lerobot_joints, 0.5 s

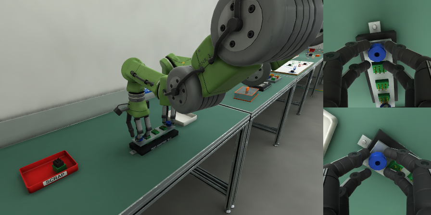R joints -13 9 21 64 142 115 30, 521 -92 69, 0 1 -100, -58 82 0, 19, tips 18 -18 147, 18 18 146, -18 18 146, -18 -18 147. L joints -14 8 26 59 142 113 -32, 523 85 71, 0 0 -100, 99 -17 0, 19, tips 18 18 147, 18 -18 147, -18 -18 147, -18 18 147. Torso joints 843. Base. Camera 13 479 459, 64 -66 -39, -72 -70 0
{"right_j1.pos": -13.3, "right_j2.pos": 9.4, "right_j3.pos": 20.8, "right_j4.pos": 63.8, "right_j5.pos": 142.4, "right_j6.pos": 114.7, "right_j7.pos": 30.2, "right_grip.pos": 15, "right_thumb_x.pos": 18.0, "right_thumb_y.pos": -17.8, "right_thumb_z.pos": 146.8, "right_index_x.pos": 18.4, "right_index_y.pos": 17.6, "right_index_z.pos": 146.1, "right_middle_x.pos": -18.4, "right_middle_y.pos": 17.8, "right_middle_z.pos": 146.3, "right_ring_x.pos": -18.4, "right_ring_y.pos": -17.7, "right_ring_z.pos": 146.5, "left_j1.pos": -14.4, "left_j2.pos": 8.3, "left_j3.pos": 25.8, "left_j4.pos": 58.8, "left_j5.pos": 142.4, "left_j6.pos": 113.4, "left_j7.pos": -32.5, "left_grip.pos": 15, "left_thumb_x.pos": 18.4, "left_thumb_y.pos": 17.5, "left_thumb_z.pos": 146.8, "left_index_x.pos": 18.4, "left_index_y.pos": -17.8, "left_index_z.pos": 146.9, "left_middle_x.pos": -18.4, "left_middle_y.pos": -18.1, "left_middle_z.pos": 146.5, "left_ring_x.pos": -18.4, "left_ring_y.pos": 17.5, "left_ring_z.pos": 146.7, "t1.pos": 843.3, "forward.pos": 0.0, "left.pos": 0.0, "turn_left.pos": 0.0}

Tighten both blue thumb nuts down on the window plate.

{"right_j1.pos": -13.4, "right_j2.pos": 7.1, "right_j3.pos": 26.4, "right_j4.pos": 60.1, "right_j5.pos": 142.5, "right_j6.pos": 114.3, "right_j7.pos": -38.0, "right_grip.pos": 15, "right_thumb_x.pos": 18.2, "right_thumb_y.pos": -18.2, "right_thumb_z.pos": 146.6, "right_index_x.pos": 18.4, "right_index_y.pos": 17.4, "right_index_z.pos": 146.1, "right_middle_x.pos": -18.4, "right_middle_y.pos": 17.6, "right_middle_z.pos": 146.3, "right_ring_x.pos": -18.4, "right_ring_y.pos": -17.6, "right_ring_z.pos": 146.5, "left_j1.pos": -14.5, "left_j2.pos": 10.2, "left_j3.pos": 20.8, "left_j4.pos": 63.5, "left_j5.pos": 141.1, "left_j6.pos": 115.9, "left_j7.pos": 34.5, "left_grip.pos": 15, "left_thumb_x.pos": 18.3, "left_thumb_y.pos": 17.1, "left_thumb_z.pos": 146.9, "left_index_x.pos": 18.4, "left_index_y.pos": -17.7, "left_index_z.pos": 146.8, "left_middle_x.pos": -18.4, "left_middle_y.pos": -17.8, "left_middle_z.pos": 146.4, "left_ring_x.pos": -18.4, "left_ring_y.pos": 17.9, "left_ring_z.pos": 146.7, "t1.pos": 840.4, "forward.pos": 0.0, "left.pos": 0.0, "turn_left.pos": 0.0}
